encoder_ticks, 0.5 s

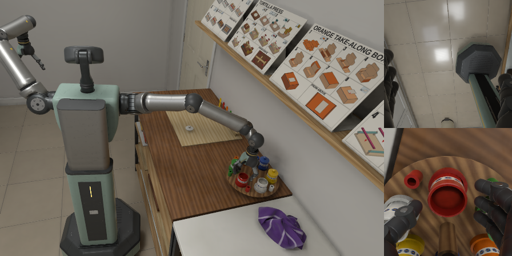R joints 49 129 -135 45 -29 68 -4, -268 -808 106, 1 1 -100, 76 65 2, 66, tips 0 -43 145, 23 41 147, 0 42 147, -23 41 147. L joints -18 147 21 87 -84 53 -159, 489 412 319, 0 0 -100, 0 -100 0, 126, tips 0 76 145, 23 -74 147, 0 -74 147, -23 -74 147. Torso joints 685. Base. Camera -1219 -258 1104, 79 -19 -58, -15 -98 12
2610,3521,515,2561,1719,2824,1998,66,0,-43,145,23,41,147,0,42,147,-23,41,147,1841,3718,2289,3043,1097,2652,243,126,0,76,145,23,-74,147,0,-74,147,-23,-74,147,685,0,0,2048

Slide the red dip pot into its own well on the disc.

2641,3513,499,2564,1721,2799,2001,54,0,-36,145,23,34,147,0,35,147,-23,34,147,1841,3718,2289,3043,1097,2652,243,126,0,76,145,23,-74,147,0,-74,147,-23,-74,147,685,0,0,2048
